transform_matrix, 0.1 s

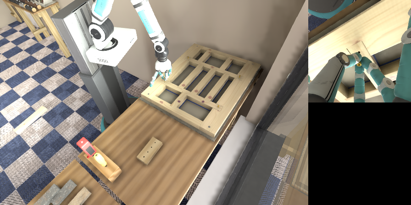R 433 8 88, 0 0 -100, 98 -17 0, 1, tips 0 -7 147, 110 -36 132, 5 6 147, -6 8 147, -108 -35 134. Base. Camera 782 -794 900, -32 55 -77, 92 37 -11
matrix: 0.173 0.985 0.000 0.433 0.985 -0.173 0.002 0.008 0.002 0.000 -1.000 0.088; gripper: 0.001; thumb: 0.000 -0.007 0.147; index: 0.110 -0.036 0.132; middle: 0.005 0.006 0.147; ring: -0.006 0.008 0.147; little: -0.108 -0.035 0.134
base: 0.000 0.000 0.000

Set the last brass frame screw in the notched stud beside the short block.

matrix: 0.174 0.985 0.000 0.433 0.985 -0.174 0.003 0.008 0.003 0.000 -1.000 0.086; gripper: 0.000; thumb: 0.000 -0.005 0.147; index: 0.110 -0.035 0.132; middle: 0.003 0.004 0.146; ring: -0.005 0.006 0.146; little: -0.107 -0.035 0.134
